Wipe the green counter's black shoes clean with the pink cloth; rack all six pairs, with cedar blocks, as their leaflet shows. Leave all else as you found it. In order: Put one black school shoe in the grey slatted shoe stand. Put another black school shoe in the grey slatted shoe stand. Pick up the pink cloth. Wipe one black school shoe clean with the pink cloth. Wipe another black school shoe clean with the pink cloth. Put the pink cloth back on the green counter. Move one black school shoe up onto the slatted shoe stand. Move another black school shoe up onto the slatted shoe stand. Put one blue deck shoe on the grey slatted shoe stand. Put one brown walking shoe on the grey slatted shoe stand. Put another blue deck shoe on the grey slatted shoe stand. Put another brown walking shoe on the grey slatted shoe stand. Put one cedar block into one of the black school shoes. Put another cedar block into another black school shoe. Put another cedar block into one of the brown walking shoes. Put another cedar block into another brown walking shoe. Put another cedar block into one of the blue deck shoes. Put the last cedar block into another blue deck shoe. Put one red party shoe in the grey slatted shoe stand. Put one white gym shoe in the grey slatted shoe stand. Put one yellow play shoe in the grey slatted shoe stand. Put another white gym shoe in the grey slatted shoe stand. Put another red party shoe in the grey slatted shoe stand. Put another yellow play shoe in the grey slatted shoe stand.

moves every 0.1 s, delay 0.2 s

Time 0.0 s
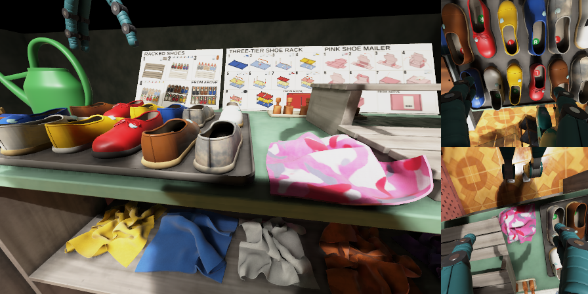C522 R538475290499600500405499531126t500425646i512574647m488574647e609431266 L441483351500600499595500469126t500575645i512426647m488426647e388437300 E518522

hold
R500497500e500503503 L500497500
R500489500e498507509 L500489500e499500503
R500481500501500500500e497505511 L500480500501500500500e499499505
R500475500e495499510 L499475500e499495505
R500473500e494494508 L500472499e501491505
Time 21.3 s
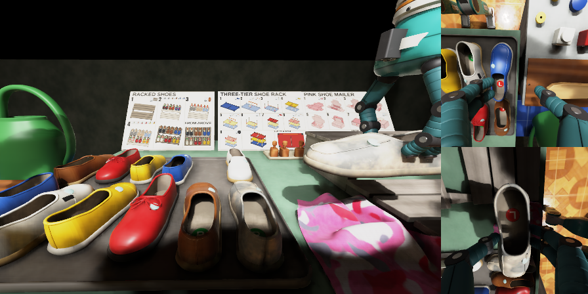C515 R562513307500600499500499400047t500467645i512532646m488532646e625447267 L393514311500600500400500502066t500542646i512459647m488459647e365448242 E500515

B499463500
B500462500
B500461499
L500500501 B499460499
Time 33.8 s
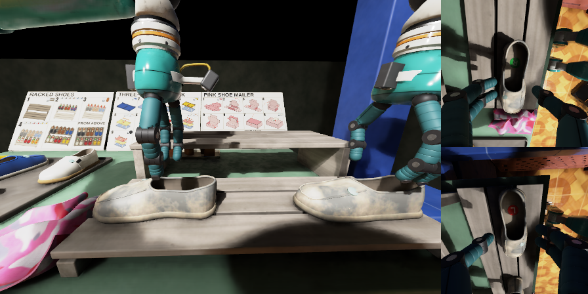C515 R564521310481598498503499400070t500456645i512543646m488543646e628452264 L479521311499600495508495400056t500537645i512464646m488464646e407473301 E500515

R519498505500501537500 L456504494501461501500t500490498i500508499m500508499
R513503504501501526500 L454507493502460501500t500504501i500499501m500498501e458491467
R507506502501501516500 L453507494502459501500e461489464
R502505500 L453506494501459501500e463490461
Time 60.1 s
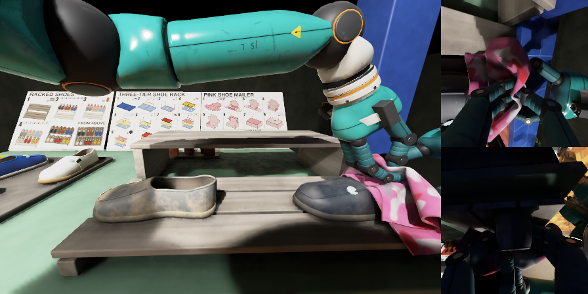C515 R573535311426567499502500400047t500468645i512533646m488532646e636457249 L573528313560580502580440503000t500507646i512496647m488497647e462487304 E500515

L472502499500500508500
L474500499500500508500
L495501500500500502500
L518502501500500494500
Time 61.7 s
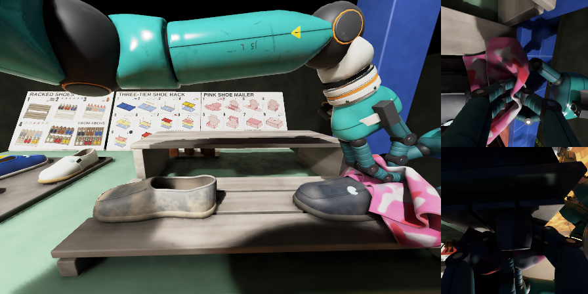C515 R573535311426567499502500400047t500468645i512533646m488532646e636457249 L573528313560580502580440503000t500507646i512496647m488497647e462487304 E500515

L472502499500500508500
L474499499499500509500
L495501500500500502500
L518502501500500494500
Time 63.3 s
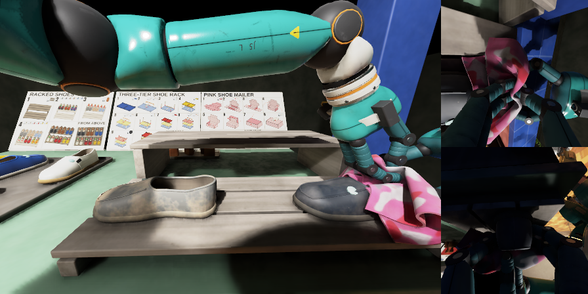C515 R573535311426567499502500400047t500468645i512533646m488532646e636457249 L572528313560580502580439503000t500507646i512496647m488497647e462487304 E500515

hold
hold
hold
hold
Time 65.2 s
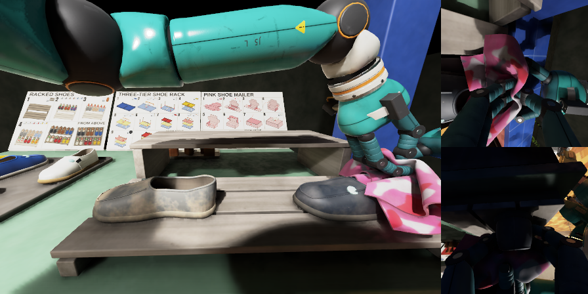C515 R573535311426567499502500400047t500468645i512533646m488532646e636457249 L574524313563578502578437503000t500507646i512496647m488497647e463486304 E500515

Rt500486501i500511500m500512500 L457467498
Rt500488501i500510500m500511500 L465477499
Rt500495500i500504500m500505500 L477486499
Rt500499500m500501500 L489494500
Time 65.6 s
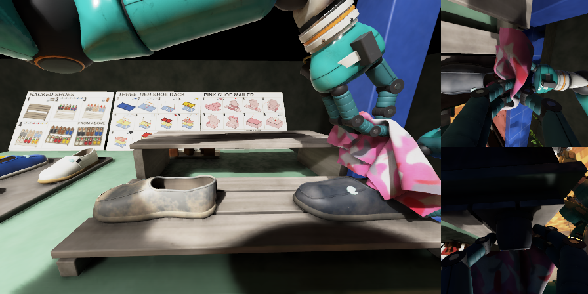C515 R573535311426567499502500400064t500459645i512540647m488540646e636457249 L559508312563578503578437503000t500507646i512496647m488497647e449479308 E500515

Rt500501500 L497498500
hold
hold
hold
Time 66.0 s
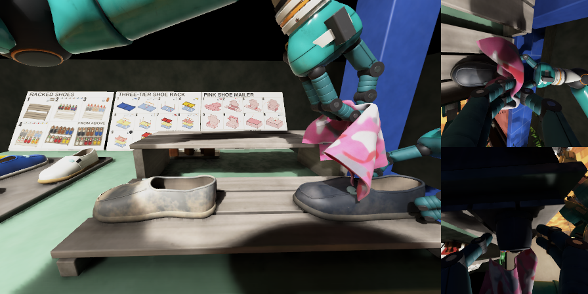C515 R573535311426567499502500400073t500454646i512544647m488544646e636457249 L552504312563578502578437503000t500507646i512496647m488497647e443478308 E500515

hold
hold
hold
hold
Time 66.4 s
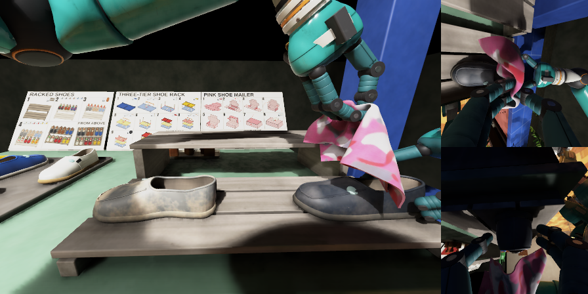C515 R573535311426567499502500400072t500455646i512544647m488544646e636457249 L552504312563578502578437503000t500507646i512496647m488497647e443478308 E500515

hold
hold
hold
hold
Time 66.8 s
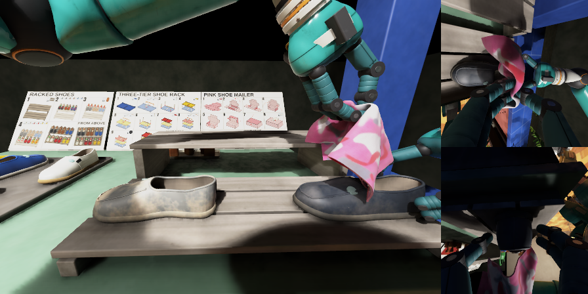C515 R573535311426567499502500400072t500455646i512544647m488544646e636457249 L552504312563578502578437503000t500507646i512496647m488497647e443478308 E500515

hold
hold
hold
hold
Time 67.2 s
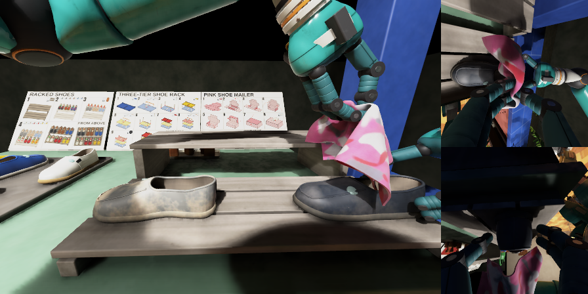C515 R573535311426567499502500400072t500455646i512544647m488544646e636457249 L552504312563578502578437503000t500507646i512496647m488497647e443478308 E500515

hold
R500499500 L498500500
R500491500 L491500500
R499481500 L480501500
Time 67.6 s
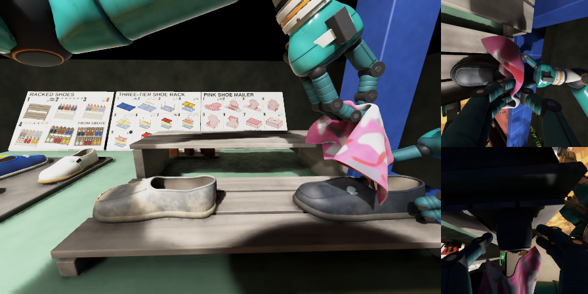C515 R573535311426567499502500400072t500455646i512544647m488544646e636457249 L552504312563578502578437503000t500507646i512496647m488497647e443478308 E500515

R496469500 L462502499500500501500e464499498
R489461500 L446502498500501502500
R474468499 L438502498500501503500
R459482499 L436503498500500503500
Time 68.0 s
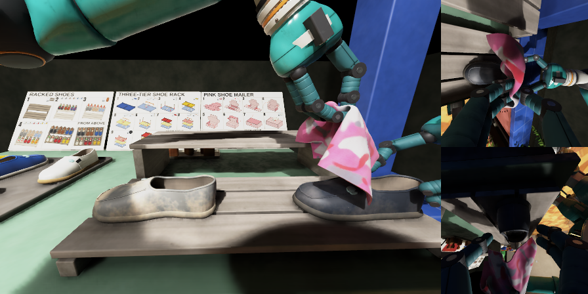C515 R573528311426567499501500400072t500455646i512544647m488544646e636455247 L543505312562578502578438503000t500507646i512496647m488497647e434478308 E500515

R447493500 L435504498500500503500
R440498500 L434503498499501503500
R437500500e488507535 L434503498499501503500
R437501500e482503540 L435503498500501503500
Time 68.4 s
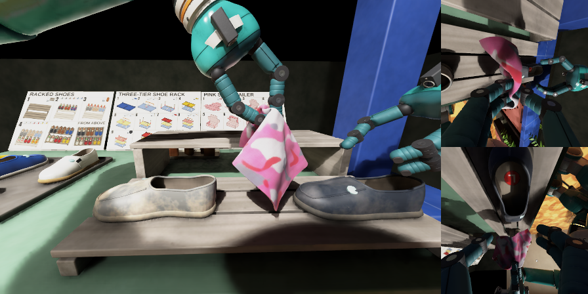C515 R557518311426567499501500400072t500455646i512544647m488544646e635454249 L516506311559580503580440502000t500507646i512496647m488497647e409478301 E500515

R437501499e479503542 L435503498500501503500
R438501499e473504544 L435503498499500503500
R437500500e467499546 L435501498499500503500
R438502499499500500500e460496546 L436504498499501503500
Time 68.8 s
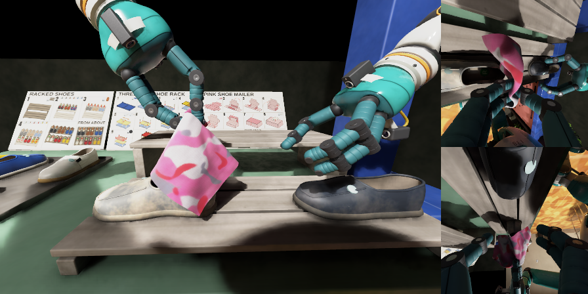C515 R529518311426567499502500400072t500455646i512544647m488544646e628456266 L487507311556583502583444502000t500507646i512496647m488497647e386476286 E500515

R440501500e457493542 L435503498500501503500
R446502500e454489536 L435503498
R461503500e466491524 L438503498499501502500
R477504500e478497514 L442502498499501503500
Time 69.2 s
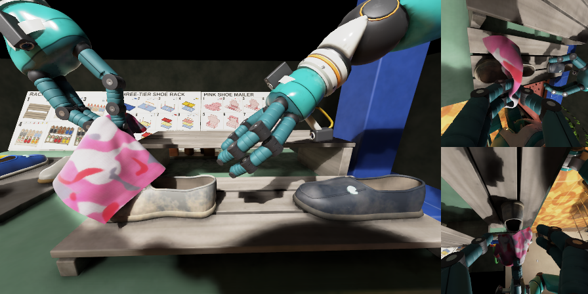C515 R502519311426567498502500400072t500455646i512544647m488544646e611455286 L459508310553585501585447502000t500507646i512496647m488497647e369467264 E500515

R491505500e491500506 L457502498
Re498497501 L473500499500500502500
L487501500
hold
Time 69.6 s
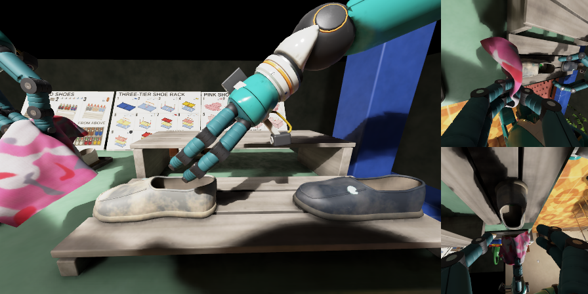C515 R490521311426567498502500400072t500455646i512544647m488544646e601453294 L435509310551586501586449502000t500507646i512496647m488497647e364454247 E500515

hold
hold
hold
hold
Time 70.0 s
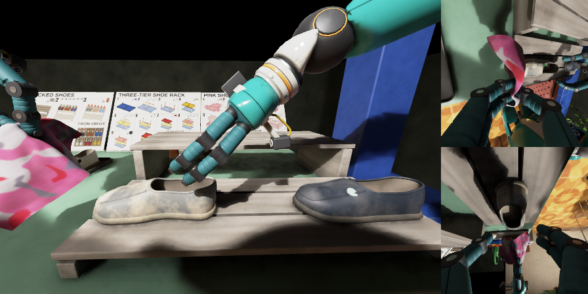C515 R490522311426567499502500400072t500455646i512544647m488544646e600453294 L431510310550587501586450502000t500507646i512496647m488497647e364453245 E500515

hold
hold
hold
hold
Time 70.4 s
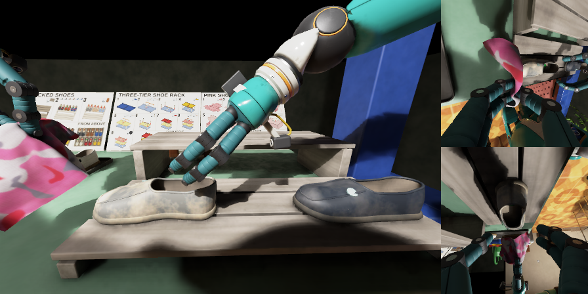C515 R490521311426567499502500400072t500455646i512544647m488544646e600453294 L431510310550587501587450502000t500507646i512496647m488497647e364453245 E500515

hold
hold
hold
hold
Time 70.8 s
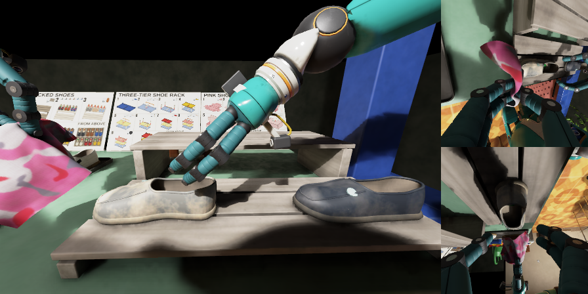C515 R490521311426567499502500400072t500455646i512544647m488544646e600453294 L431510310550587501587450502000t500507646i512496647m488497647e364453245 E500515

R503508502 L504499501
R505517503 L507499502
R505524503
R503527502t500504500i500496500m500496500 L502500501501499500500
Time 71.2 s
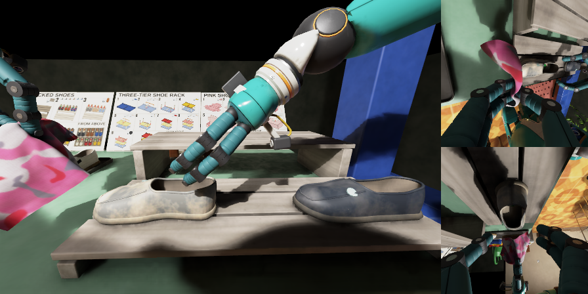C515 R490523311426567499502500400072t500455646i512544647m488544646e601454294 L432510310550587501587450502000t500507646i512496647m488497647e364454245 E500515

R502525500t500505500i500495500m500495500
R501520500t500505500i500495500m500495500 L500500500500500500500
R500511500t500505500i500495500m500495500
Rt500505500i500495500m500495500
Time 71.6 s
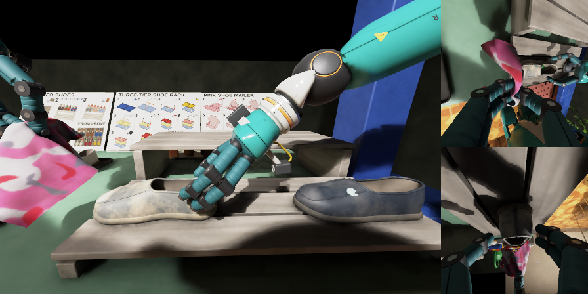C515 R492533312426567498502500400067t500458646i512542647m488541646e600461295 L433510310550587502587450502000t500507646i512496647m488497647e364454246 E500515

Rt500505500i500495500m500495500
R500500500t500505500i500495500m500495500
Rt500505500i500495500m500495500
Rt500505500i500499500m500495500
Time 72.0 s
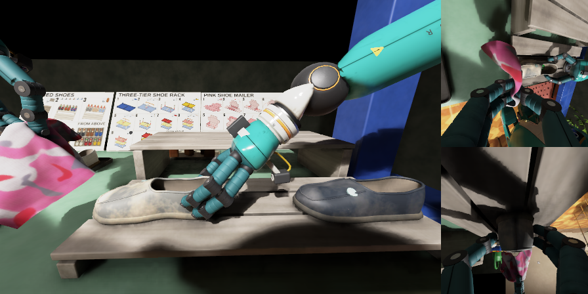C515 R492536312426567499502500400056t500463646i512537647m488536647e600462295 L433510310550587501587450502000t500507646i512496647m488497647e364455246 E500515

Rt500500499m500499500
Rt500509498i500492499m500494499
Rt500519495i500484497m500486497
Rt500527492i500479495m500480495
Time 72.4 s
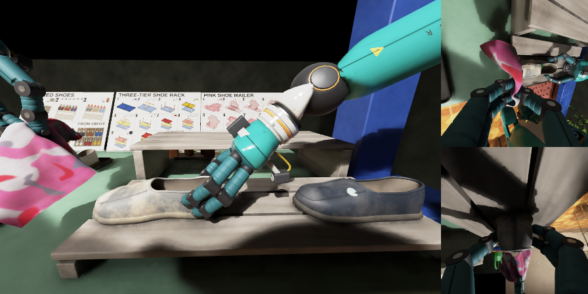C515 R492536312426567499502500400051t500466646i512535647m488533647e600462295 L433510310550587501587450502000t500507646i512496647m488497647e364455246 E500515

hold
Ri500479495m500480495
hold
R500500500500499500500
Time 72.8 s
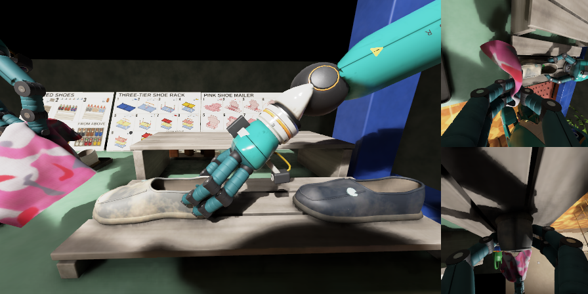C515 R492536312426567499502500400047t500468645i512534647m488532646e600462295 L433510310550587501587450502000t500507646i512496647m488497647e364455246 E500515

L501502500
L504509499
L509518499
L517531498
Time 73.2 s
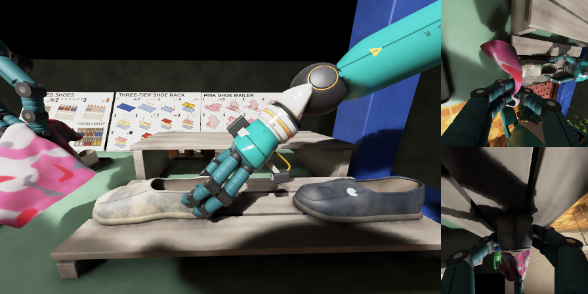C515 R492536312426567498503500400047t500468645i512534647m488531646e600463295 L434511310550587501587450502000t500507646i512496647m488497647e364455246 E500515

L525540498
L531535500500499500500
L536526501
L539516501
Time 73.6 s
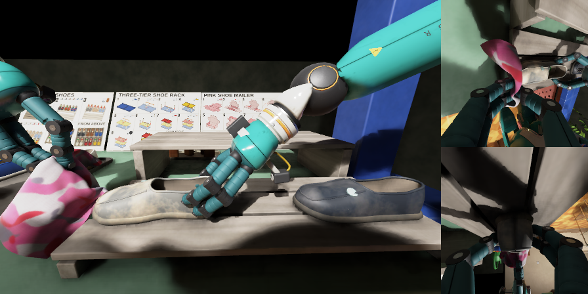C515 R492536312426567498503500400047t500468645i512534647m488531646e600463295 L442525309550587501587450502000t500507646i512496647m488497647e364463251 E500515

L540510501e513523529
L539502502
L537497502
L531496502
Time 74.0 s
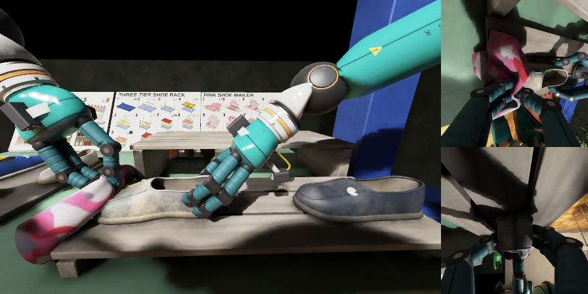C515 R492536312426567498503500400047t500468645i512534647m488531646e600462295 L459531310550587501587450503000t500507646i512496647m488497647e369476263 E500515

L523496502
L513499501
hold
hold
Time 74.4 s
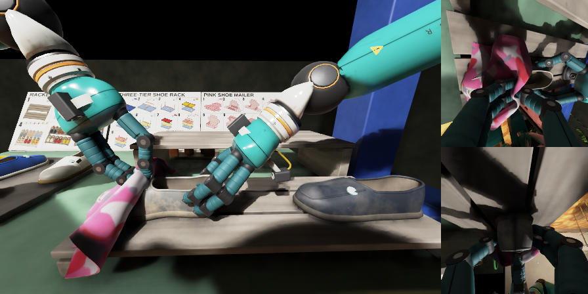C515 R492536312426567498503500400047t500468645i512534647m488531646e600462295 L471528311550587501587450502000t500507646i512496647m488497647e375481274 E500515

hold
hold
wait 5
L485507497
L469511495
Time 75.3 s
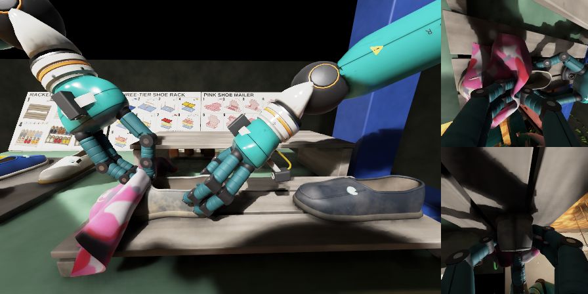C515 R492536312426567498503500400047t500468645i512534647m488531646e600462295 L471528311550587501587450503000t500507646i512496647m488497647e376481274 E500515

L460512496
L465509497
L491504499
L520498501
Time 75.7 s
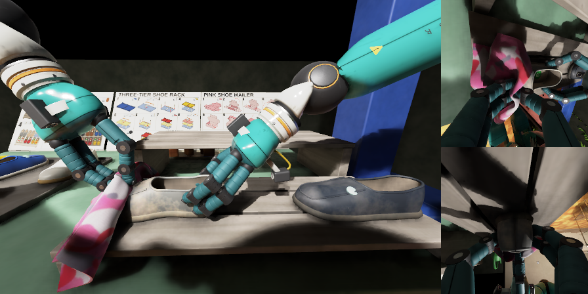C515 R492536312426567498503500400047t500468645i512534647m488531646e600462295 L461530310550586502586450502000t500507646i512496647m488497647e370478266 E500515

L536493503
L533494503500500500500
L507500502
L479507501
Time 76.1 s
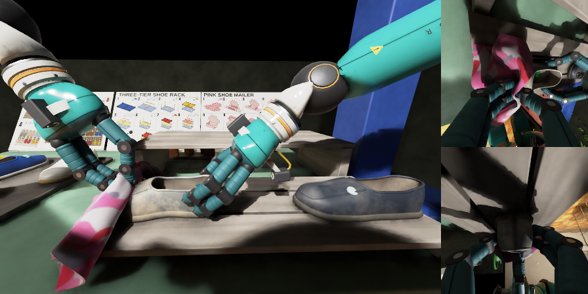C515 R492536312426567498503500400047t500468645i512534647m488531646e600462295 L465529310550587501587450503000t500507646i512496647m488497647e373480269 E500515

L462511500e482485472
L464510499e484483474
L491504500
L520498501
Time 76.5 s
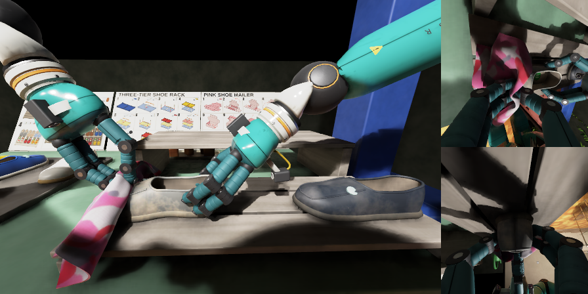C515 R492536312426567498503500400047t500468645i512534647m488531646e600462295 L461530310550586502586450502000t500507646i512496647m488498647e370478266 E500515

L536494502
R500500500 L533494502
L507500498
L479508494
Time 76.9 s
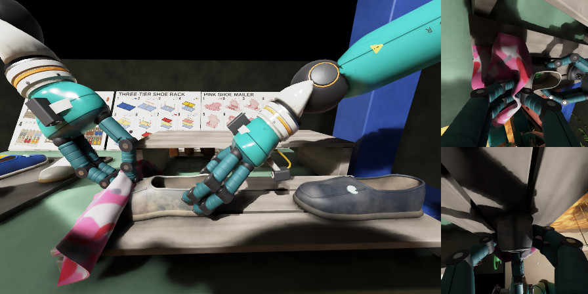C515 R492535312426567498503500400047t500468645i512534647m488531646e600462295 L465529311550587502586450503000t500507646i512496647m488498647e373479270 E500515

L463511494
L465509497
L491504499
L520498501
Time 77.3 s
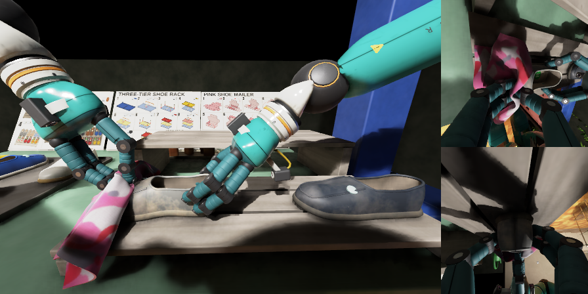C515 R492535312426567498503500400047t500468645i512534647m488531646e600462296 L461530310550586502586450503000t500507646i512496647m488498647e370477266 E500515

L536493502
L533494503
L506500502
L478507501e490492484
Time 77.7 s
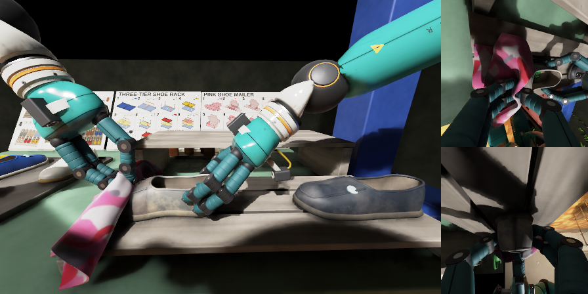C515 R492535312426567498503500400047t500468645i512534647m488531646e600462295 L465529310550586502586450503000t500507646i512496647m488498647e372480269 E500515

L463511500e482484472
L465510499
L491504500
L519498501
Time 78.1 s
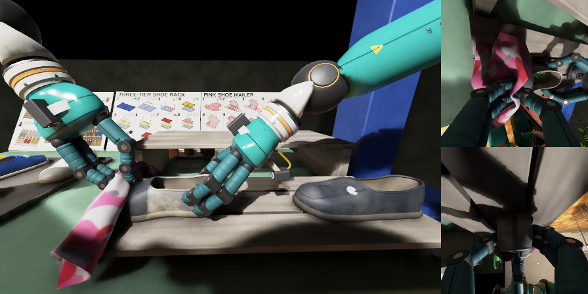C515 R492535312426567498503500400047t500468645i512534647m488531646e600462295 L461530310550586502586450503000t500507646i512496647m488498647e370478266 E500515

L536493503
L534493502
L507500498
L478508494
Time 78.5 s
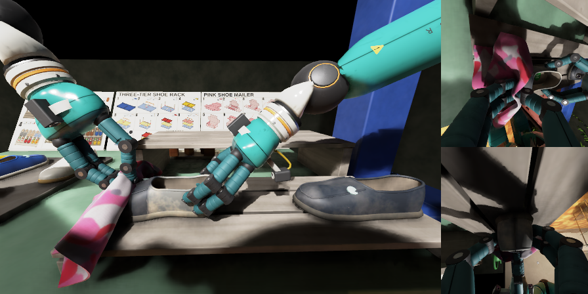C515 R492535312426567498503500400047t500468645i512534647m488531646e600462295 L465529311550587502586450503000t500507646i512496647m488498647e373479270 E500515

L463511495
L465509497
L491504499
L520498501
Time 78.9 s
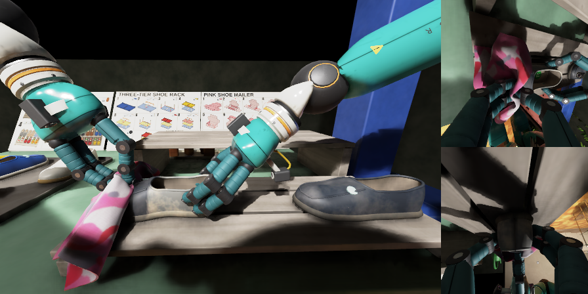C515 R492535312426567498503500400047t500468645i512534647m488531646e600462296 L461530310550586502586450503000t500507646i512496647m488498647e370478266 E500515

L537493502
L534493503
L507500502
L478508501e489491484
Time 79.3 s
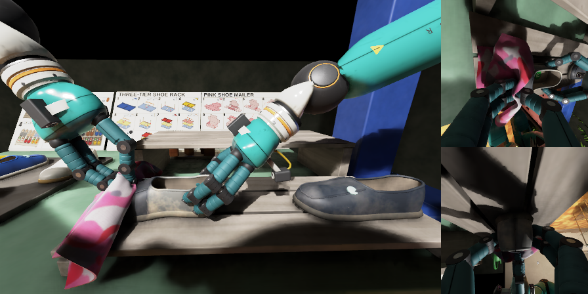C515 R492535312426567498503500400047t500468645i512534647m488531646e600462295 L465529310550586502586450503000t500507646i512496647m488498647e372480269 E500515

L462511500e482484472
L464509499
L491504500
L520498502
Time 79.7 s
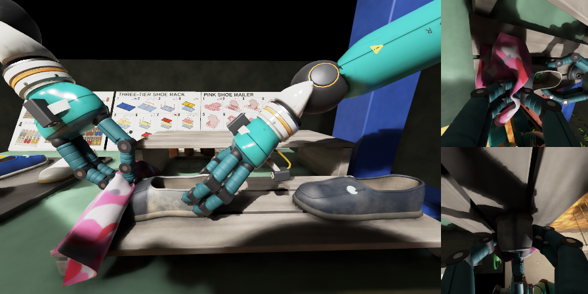C515 R492535312426567498503500400047t500468645i512534647m488531646e600462295 L461530310550586502586450503000t500507646i512496647m488498647e370478266 E500515

L537493503
L538493502
L534495499
L529499496
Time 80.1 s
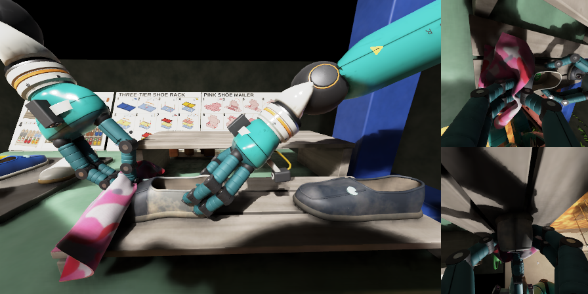C515 R492536312426567498503500400047t500468645i512534647m488531646e600462295 L465529311550587502586450503000t500507646i512496647m488498647e373480270 E500515

L527503494500500499500
L526504495500500497500
L526503497500500494500
L526503500500500491500
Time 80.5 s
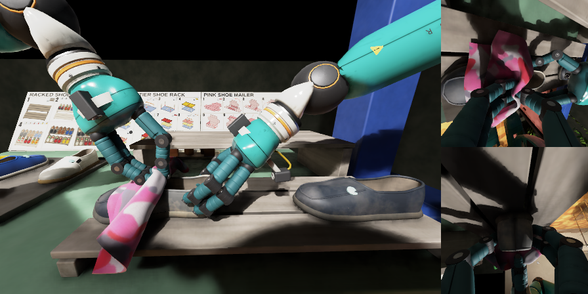C515 R492536312426567498503500400047t500468645i512534647m488531646e600462295 L478528309550586502586450502000t500507646i512496647m488498647e380485279 E500515

L526501501500500491500e509512506
L525499501500500492500
L516499501501500494500
L506501500
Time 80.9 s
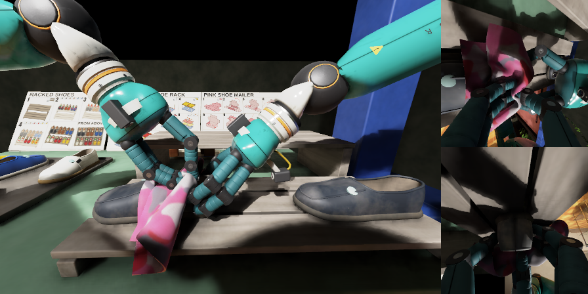C515 R492536312426567498503500400047t500468645i512534647m488531646e600462295 L490528309559581502581441502000t500507646i512496647m488498647e385490283 E500515

L501501500
hold
hold
hold
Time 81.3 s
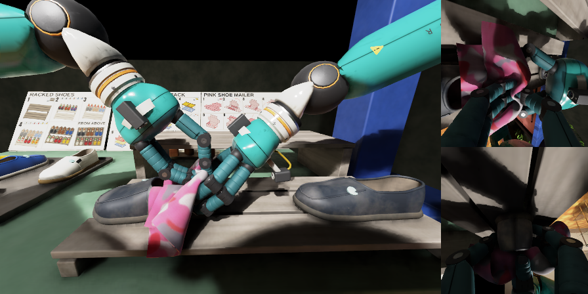C515 R492536312426567498503500400047t500468645i512534647m488531646e600462295 L494528309563578502578437502000t500507646i512496647m488498647e387492284 E500515

hold
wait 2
L489503499499500503500
L479505499499500507500
L472503499500500510500
